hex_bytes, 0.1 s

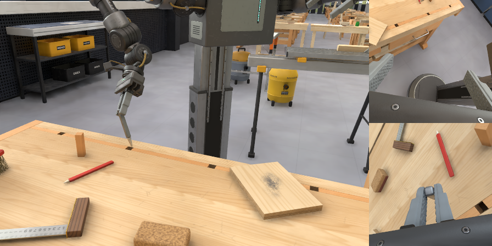R -191 332 886, -18 70 -70, -59 49 64, 13. L 456 21 1068, -77 63 -10, -31 -23 92, 110. Camera 485, 1 38 92, 100 -2 0

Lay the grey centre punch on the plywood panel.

8017DB83681F8108F5FFF800800800800800800000
